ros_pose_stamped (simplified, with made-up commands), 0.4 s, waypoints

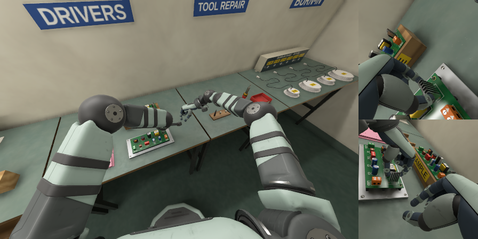R 599 -108 107, -32 30 -90, 48 87 12, 4, tips 13 27 104, 13 51 106, 6 37 62, -9 34 55. L 577 24 63, 0 0 -100, -97 -25 0, 11, tips 13 -23 104, 12 -57 105, 5 -38 53, -8 -36 47. Base. Camera 133 -13 651, 65 -9 -76, -14 -99 0
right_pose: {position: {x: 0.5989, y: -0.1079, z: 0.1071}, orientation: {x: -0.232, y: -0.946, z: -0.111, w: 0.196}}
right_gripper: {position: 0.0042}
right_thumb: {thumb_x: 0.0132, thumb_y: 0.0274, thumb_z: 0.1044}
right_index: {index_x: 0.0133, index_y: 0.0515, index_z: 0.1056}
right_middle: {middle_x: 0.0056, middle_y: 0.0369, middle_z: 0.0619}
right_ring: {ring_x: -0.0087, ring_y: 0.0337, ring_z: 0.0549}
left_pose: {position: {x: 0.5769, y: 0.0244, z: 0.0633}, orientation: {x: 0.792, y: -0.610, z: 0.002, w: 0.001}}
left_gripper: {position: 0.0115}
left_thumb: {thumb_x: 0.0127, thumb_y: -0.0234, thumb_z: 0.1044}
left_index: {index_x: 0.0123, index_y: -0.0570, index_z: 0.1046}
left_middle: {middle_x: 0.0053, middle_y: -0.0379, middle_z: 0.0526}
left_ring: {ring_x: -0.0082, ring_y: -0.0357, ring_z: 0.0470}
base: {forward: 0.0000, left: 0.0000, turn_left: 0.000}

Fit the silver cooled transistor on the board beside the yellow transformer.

right_pose: {position: {x: 0.5987, y: -0.1078, z: 0.1072}, orientation: {x: -0.232, y: -0.946, z: -0.112, w: 0.197}}
right_thumb: {thumb_x: 0.0133, thumb_y: 0.0272, thumb_z: 0.1045}
right_index: {index_x: 0.0132, index_y: 0.0516, index_z: 0.1056}
right_middle: {middle_x: 0.0056, middle_y: 0.0363, middle_z: 0.0616}
right_ring: {ring_x: -0.0087, ring_y: 0.0337, ring_z: 0.0550}
left_pose: {position: {x: 0.5769, y: 0.0250, z: 0.0597}, orientation: {x: 0.792, y: -0.610, z: 0.002, w: 0.001}}
left_gripper: {position: 0.0000}
left_thumb: {thumb_x: 0.0136, thumb_y: -0.0342, thumb_z: 0.1015}
left_index: {index_x: 0.0139, index_y: -0.0464, index_z: 0.1019}
left_middle: {middle_x: 0.0053, middle_y: -0.0374, middle_z: 0.0532}
left_ring: {ring_x: -0.0082, ring_y: -0.0353, ring_z: 0.0473}
base: {forward: 0.0001, left: 0.0000, turn_left: 0.000}
